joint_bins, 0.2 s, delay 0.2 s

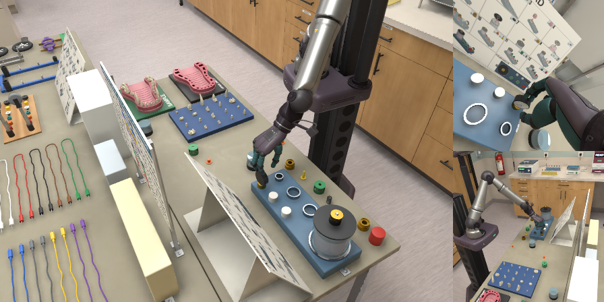R joints -71 34 -24 106 -43 20 84, 427 368 121, 1 0 -100, 99 14 1, 30, tips 15 25 125, 24 70 126, 7 70 126, -10 41 66, -21 39 60. Torso joints 676. Base. Camera 793 1079 923, -23 -70 -67, -94 35 -5

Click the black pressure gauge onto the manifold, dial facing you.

134 132 130 123 130 126 124 75 128 128 128 128 126 127 128 127 127 128 128 128 128 128 128 128 128 128 128
